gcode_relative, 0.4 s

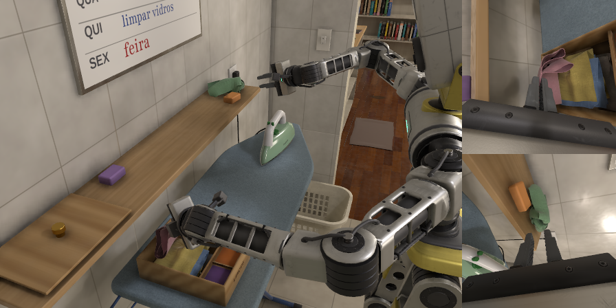R 570 -327 1196, 86 -37 -34, 31 -14 94, 20. L 615 295 1039, 60 -55 -58, -52 29 -81, 3. Base. Camera 236 941 1653, 30 -81 -50, -94 -33 -2

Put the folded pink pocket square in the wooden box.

T2 G91 G1 X17.1 Y3.2 Z-21.2 A-1.0 B-0.9 C-2.3 S3.6
